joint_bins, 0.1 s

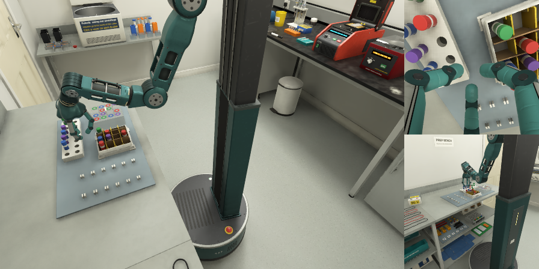R joints -4 18 97 -27 -85 -142, 524 -16 98, -1 -1 -100, -77 63 0, 26, tips 0 -21 152, 19 11 152, -19 11 153. Torso joints 775. Base. Camera 238 793 705, -19 -73 -65, -97 25 0

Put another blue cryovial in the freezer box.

128 140 108 128 136 131 46 128 128 128 128 128 128 128 128 128 128 128 128 128
